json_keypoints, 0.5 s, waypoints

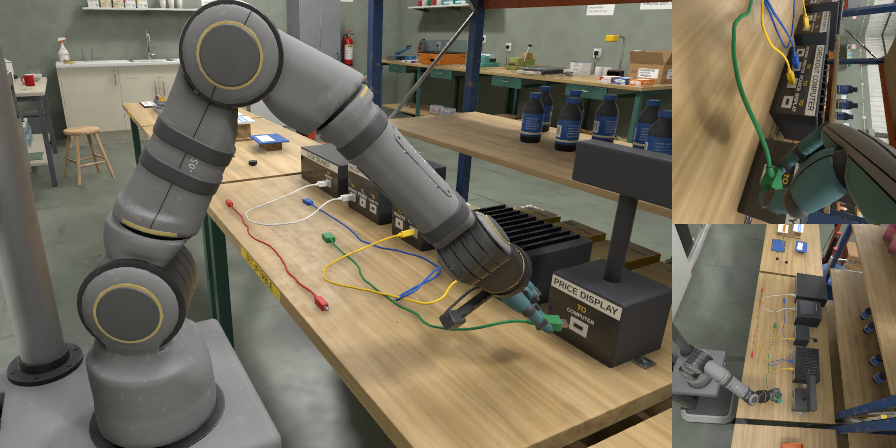R 546 -103 78, 58 -34 -74, 55 84 4, 11, tips 13 20 105, 14 49 106, 6 38 53. Base. Camera 24 -538 444, 41 84 -35, 90 -44 0
{"arm": {"points": [476.6, -62.1, 166.5, 537.9, -115.8, 77.1, 554.7, -90.0, 78.5], "thumb": [12.8, 20.1, 105.1], "index": [13.8, 49.4, 106.2], "middle": [5.7, 37.7, 53.0]}, "base": [0.0, 0.0, 0.000]}

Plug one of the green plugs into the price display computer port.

{"arm": {"points": [490.2, -95.1, 149.9, 570.7, -105.5, 60.9, 571.8, -85.6, 61.8], "thumb": [14.7, 34.3, 101.9], "index": [16.1, 35.1, 101.0], "middle": [5.7, 37.8, 52.9]}, "base": [-0.1, -0.2, 0.000]}
